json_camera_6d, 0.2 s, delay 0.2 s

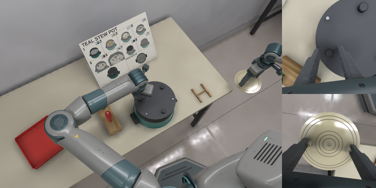R 609 -80 1269, 0 42 91, -86 46 -21, 101. L -4 10 1157, 4 27 96, 96 24 -11, 44. Base. Camera 1227, 0 -42 -91
{"right": {"position": [0.609, -0.080, 1.269], "rotation": [0.506, 0.781, -0.367, -0.863, 0.458, -0.214], "gripper": 0.101}, "left": {"position": [-0.004, 0.010, 1.157], "rotation": [0.259, -0.933, 0.249, 0.965, 0.239, -0.111], "gripper": 0.044}, "base": [0.000, 0.000, 0.000]}

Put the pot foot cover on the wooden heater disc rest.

{"right": {"position": [0.609, -0.080, 1.268], "rotation": [0.506, 0.781, -0.366, -0.863, 0.459, -0.213], "gripper": 0.091}, "left": {"position": [-0.003, 0.013, 1.162], "rotation": [0.266, -0.933, 0.244, 0.963, 0.245, -0.114], "gripper": 0.044}, "base": [0.000, 0.000, 0.000]}
